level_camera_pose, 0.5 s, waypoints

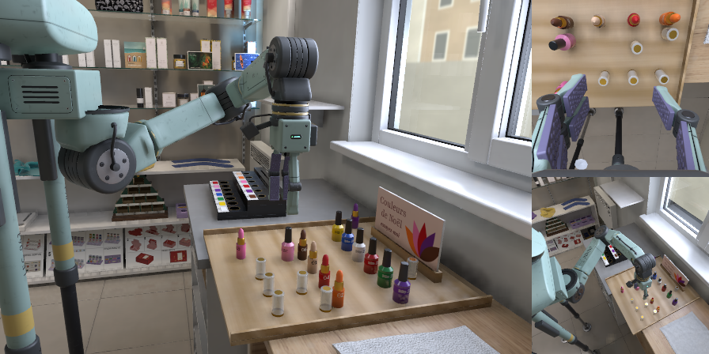R 42 218 679, -1 100 0, 21 0 -98, 71. Base. Camera 402, 1 25 97, 100 -2 0
R510555420499600500521500402071 B500500500

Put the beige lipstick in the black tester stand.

R526568433500600500521500402035
